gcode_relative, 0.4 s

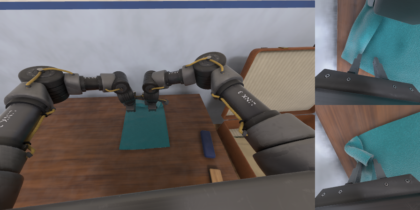R 603 -20 152, 38 -2 -93, -92 6 -38, 34. L 611 107 152, 38 -3 -92, -92 5 -38, 34. Base. Head -6 49. Camera 128 -8 711, 66 -7 -75, -10 -100 0

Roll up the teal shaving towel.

T1 G91 G1 X-4.9 Y-0.3 Z25.5 A0.3 B3.3 C0.0 S39.6
T2 G91 G1 X-4.9 Y0.8 Z25.3 A0.3 B3.6 C0.0 S39.2
